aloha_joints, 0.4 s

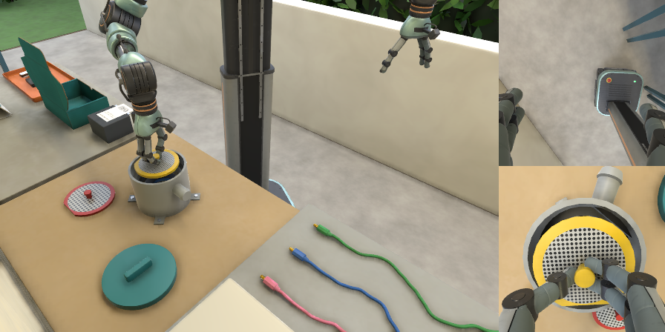R joints -13 38 103 37 -88 48, 359 -410 158, 0 0 -100, 77 -64 0, 6, tips 0 -12 145, 12 11 146, -12 10 146. L joints -23 79 130 -113 80 -50, 329 376 308, 0 0 -100, 0 -100 0, 126, tips 0 75 145, 12 -74 147, -12 -74 147. Torso joints 932. Base. Camera 1176 -390 752, -74 23 -63, 30 95 -1
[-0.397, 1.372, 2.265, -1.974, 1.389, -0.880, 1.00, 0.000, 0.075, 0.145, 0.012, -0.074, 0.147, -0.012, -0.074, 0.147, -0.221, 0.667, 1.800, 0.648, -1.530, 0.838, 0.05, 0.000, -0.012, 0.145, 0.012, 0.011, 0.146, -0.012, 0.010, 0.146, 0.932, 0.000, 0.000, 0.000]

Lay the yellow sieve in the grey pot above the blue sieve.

[-0.396, 1.371, 2.265, -1.974, 1.390, -0.881, 1.00, 0.000, 0.075, 0.145, 0.012, -0.074, 0.147, -0.012, -0.074, 0.147, -0.210, 0.598, 1.706, 0.588, -1.461, 0.773, 0.00, 0.000, -0.001, 0.140, 0.012, 0.001, 0.142, -0.012, 0.002, 0.143, 0.932, 0.000, 0.000, 0.000]
